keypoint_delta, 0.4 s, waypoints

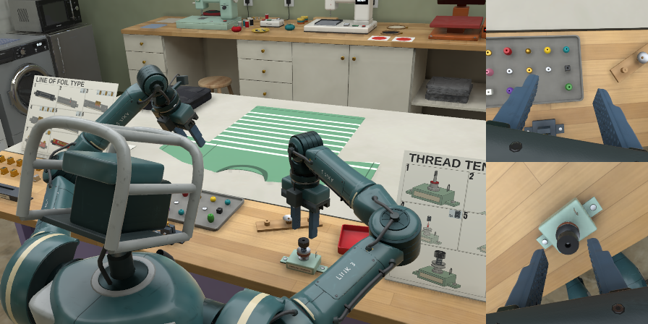R 107 657 1000, -2 100 -1, 63 1 -77, 44. L -165 508 1221, 32 88 35, 74 0 -67, 60. Base. Camera 764, -2 43 90, 100 6 0

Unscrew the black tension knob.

R500508499517500512483500492 L499499499500500501501500501 B500500500
